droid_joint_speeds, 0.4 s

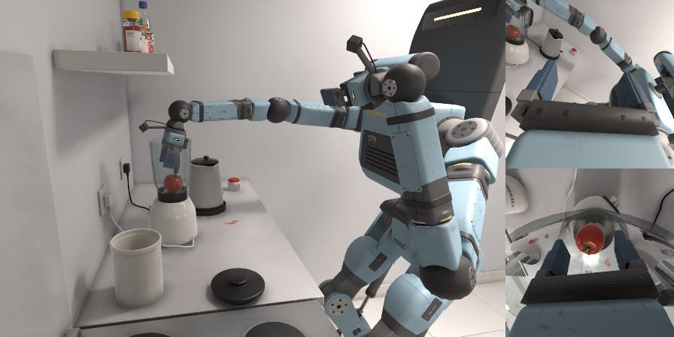R joints 97 -4 -108 21 -74 74 13, 888 -86 282, 28 6 -96, 20 -98 0, 72. L joints 46 35 8 121 -69 80 12, 457 290 542, 21 -97 -7, -89 -22 39, 94. Torso joints 393. Camera 839 1033 557, -21 -94 -26, -98 21 2

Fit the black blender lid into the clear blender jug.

[0.32, 0.31, 0.00, 0.66, -0.12, -0.24, 0.36, 0.23, 0.00, 0.00, 0.00, 0.00, 0.00, 0.00, 0.00, 0.00, -0.001]
